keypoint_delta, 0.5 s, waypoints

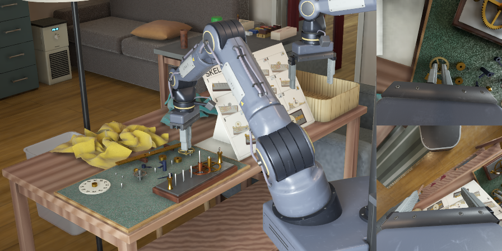R 341 584 1760, 0 100 0, -96 0 -28, 110. L -36 790 1799, 0 100 0, -48 0 -88, 10. Base. Camera 1632, -1 37 93, 100 4 0

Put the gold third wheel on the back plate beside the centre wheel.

R500500500500500500500500500 L495457470508501507494501492 B500500500
